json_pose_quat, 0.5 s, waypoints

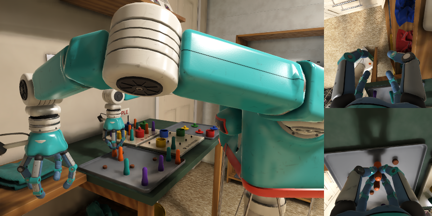R 552 -170 54, 0 0 -100, -97 -23 0, 9, tips 0 -11 122, 11 0 123, 0 11 123, -11 0 122. L 576 244 111, 0 0 -100, 99 13 0, 60, tips 0 37 123, 37 0 123, 0 -37 123, -37 0 123. Base. Camera 289 676 363, 8 -98 -16, -100 -8 1
{"right": {"position": [0.552, -0.170, 0.054], "rotation": [0.000, -0.783, 0.622, -0.002], "gripper": 0.009, "thumb": [0.000, -0.011, 0.122], "index": [0.011, 0.000, 0.123], "middle": [0.000, 0.011, 0.123], "ring": [-0.011, 0.000, 0.122]}, "left": {"position": [0.576, 0.244, 0.111], "rotation": [0.000, -0.659, -0.752, -0.003], "gripper": 0.060, "thumb": [0.000, 0.037, 0.123], "index": [0.037, 0.000, 0.123], "middle": [0.000, -0.037, 0.123], "ring": [-0.037, 0.000, 0.123]}, "base": [0.000, 0.000, 0.000]}

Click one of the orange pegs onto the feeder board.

{"right": {"position": [0.505, -0.244, 0.090], "rotation": [0.003, -0.806, 0.592, -0.001], "gripper": 0.000, "thumb": [0.000, 0.021, 0.091], "index": [-0.032, 0.000, 0.071], "middle": [0.000, -0.033, 0.070], "ring": [0.031, 0.000, 0.073]}, "left": {"position": [0.575, 0.244, 0.112], "rotation": [0.004, -0.656, -0.755, -0.003]}, "base": [0.000, 0.000, 0.001]}
